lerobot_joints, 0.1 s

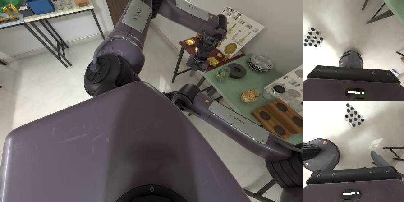R joints 79 -17 -102 94 -56 -15 -120, 219 263 921, -8 42 -91, 71 66 24, 110. L joints 111 51 -128 88 -68 13 -21, 520 345 957, 1 0 -100, 54 -84 0, 0. Torso joints 779. Base. Head 63 63. Camera 82 61 1469, 20 40 -89, 89 -45 0
{"right_j1.pos": 79.0, "right_j2.pos": -16.7, "right_j3.pos": -102.1, "right_j4.pos": 93.9, "right_j5.pos": -56.3, "right_j6.pos": -14.6, "right_j7.pos": -120.4, "right_grip.pos": 100, "left_j1.pos": 110.6, "left_j2.pos": 50.6, "left_j3.pos": -128.3, "left_j4.pos": 88.4, "left_j5.pos": -67.7, "left_j6.pos": 12.6, "left_j7.pos": -21.1, "left_grip.pos": 0, "t1.pos": 778.9, "forward.pos": 0.0, "left.pos": 0.0, "turn_left.pos": 0.0, "pan.pos": 63.0, "tilt.pos": 63.0}

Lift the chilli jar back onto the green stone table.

{"right_j1.pos": 79.0, "right_j2.pos": -16.5, "right_j3.pos": -102.1, "right_j4.pos": 93.8, "right_j5.pos": -56.2, "right_j6.pos": -14.5, "right_j7.pos": -120.6, "right_grip.pos": 100, "left_j1.pos": 110.5, "left_j2.pos": 50.3, "left_j3.pos": -128.3, "left_j4.pos": 88.1, "left_j5.pos": -67.7, "left_j6.pos": 12.7, "left_j7.pos": -21.1, "left_grip.pos": 0, "t1.pos": 778.9, "forward.pos": -36.7, "left.pos": 15.4, "turn_left.pos": 0.1, "pan.pos": 62.8, "tilt.pos": 63.0}
